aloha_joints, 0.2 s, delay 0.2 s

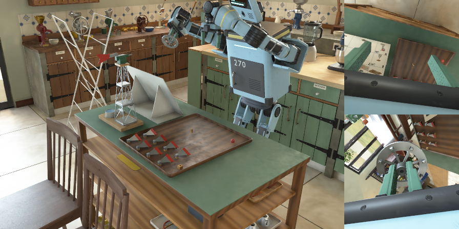R joints 130 44 -90 99 -99 59 -23, 585 -153 1341, 75 35 -55, -65 24 -73, 19. L joints 125 -2 -69 77 -70 113 -92, 362 -64 1300, 0 0 -100, 0 100 0, 110. Torso joints 497. Base. Camera 1772 1280 1692, -59 -71 -40, -77 64 -1
[2.184, -0.035, -1.202, 1.350, -1.229, 1.978, -1.610, 1.00, 2.273, 0.767, -1.565, 1.725, -1.723, 1.024, -0.400, 0.17, 0.497, 0.000, 0.000, 0.000]

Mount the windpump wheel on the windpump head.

[2.257, -0.040, -1.147, 1.420, -1.233, 2.002, -1.525, 1.00, 2.231, 0.784, -1.342, 1.801, -1.810, 1.165, -0.376, 0.00, 0.463, 0.000, 0.000, 0.000]
